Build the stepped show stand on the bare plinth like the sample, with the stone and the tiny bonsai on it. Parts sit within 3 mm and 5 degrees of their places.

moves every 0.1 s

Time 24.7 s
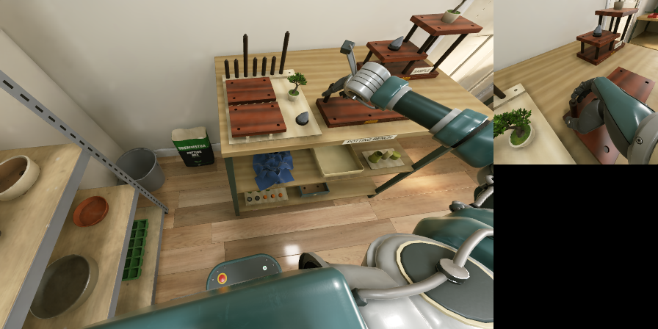C558 R577599393464579551580498559041t515519624i524575626m506575625r490540561l479540555e614559281

Rr500500502
Rr500500502l500499504
Rr500500502l500500502
R499498498r500500502
R502491494r500500502
R505483491r500500502
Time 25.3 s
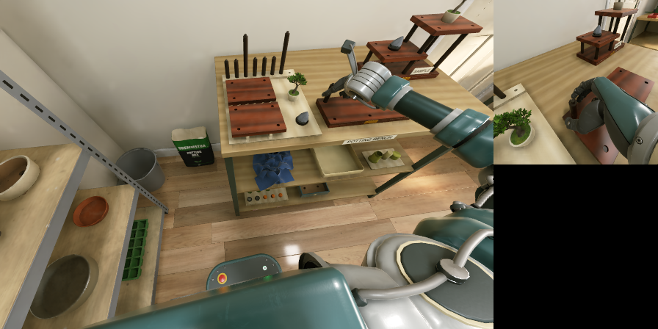C558 R577598392464579551580498559043t515518624i524576626m506575625r490540565l478539559e615559280

R505473497
R503466508500498500500
R498464522500496501500
R493465533501496501500
R486471540501495501500e479501535
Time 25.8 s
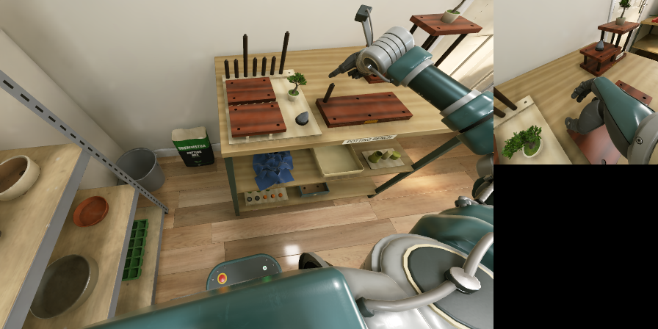C558 R578582400461578549578499563043t515518624i524576626m506575625r490540566l479539559e612557286

R481479543501495501500
R476487543501494501500
R471495542501494501500
R468500541501494502500
R466505539502494502500
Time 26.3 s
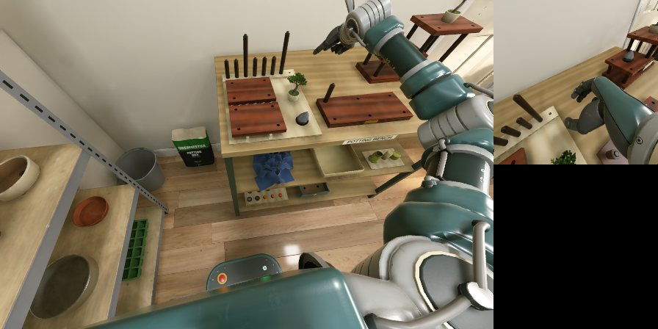C558 R565576423454576545570501571043t515518624i524576626m506575625r490540566l479539559e596558306

R463511533502494501500
R461517527501495501500
R463520521501496501500
R469522517
R478519512501499500500
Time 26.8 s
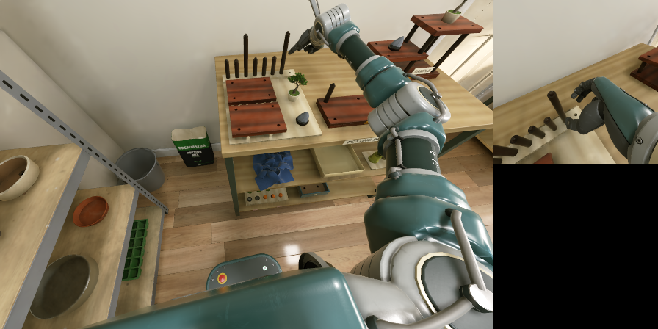C558 R546585437448575542564501577043t515518624i524576626m506575625r490540566l479539559e578561318

R486514508
R494508503
hold
hold
R499499498
